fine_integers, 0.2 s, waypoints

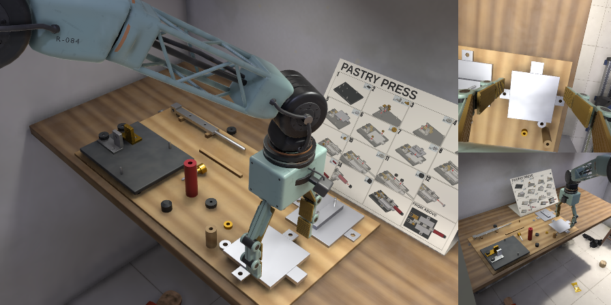R 959 -427 68, -1 0 -100, -100 1 1, 140. Base. Camera 382 -864 844, 56 57 -60, 71 -70 0
95912,-42730,6772,22095,-22276,-53,13966,0,0,0

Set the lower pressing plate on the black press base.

95983,-42659,6172,22108,-22273,50,13965,3,31,1
